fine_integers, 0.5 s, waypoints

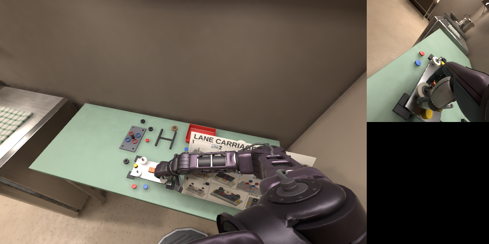R 389 -69 38, 0 0 -100, 64 77 0, 18, tips 12 18 105, 12 59 105, 6 37 53, -9 35 48, -18 34 43. Base. Camera 119 -36 759, 56 -27 -78, -44 -90 0
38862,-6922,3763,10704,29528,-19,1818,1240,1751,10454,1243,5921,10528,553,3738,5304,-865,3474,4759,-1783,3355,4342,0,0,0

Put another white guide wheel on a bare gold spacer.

38900,-6959,3421,10689,29514,-14,307,1343,2850,10254,1443,4820,10328,554,3693,5330,-865,3574,4659,-1783,3455,4342,12,-5,0
